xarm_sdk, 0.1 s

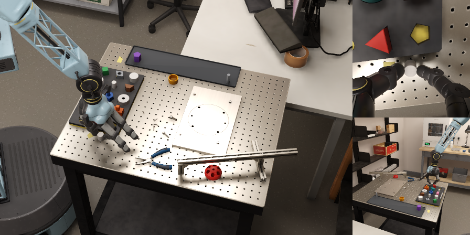R 397 -404 912, 3 -2 -100, 73 -69 4, 19, tips 0 -23 176, 30 121 160, 0 19 178, -30 122 159. Base. Camera 283 -1594 2383, 20 61 -76, 95 -30 1
arm.set_servo_cartesian([397.3, -404.5, 912.2, 177.8, -0.1, 46.5])
arm.set_gripper_position(104)
arm.move_thumb(0.0, -23.3, 175.6)
arm.move_index(30.3, 120.8, 160.5)
arm.move_middle(0.0, 18.7, 177.8)
arm.move_ring(-30.3, 122.4, 158.7)
base.move(0.0, 0.0, 0.0)

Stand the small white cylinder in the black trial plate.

arm.set_servo_cartesian([397.4, -404.7, 919.5, 177.8, -0.1, 46.5])
arm.set_gripper_position(17)
arm.move_thumb(0.0, -16.9, 173.9)
arm.move_index(30.3, 113.1, 166.6)
arm.move_middle(0.0, 8.2, 174.3)
arm.move_ring(-30.3, 115.0, 164.7)
base.move(0.0, -0.1, 0.0)
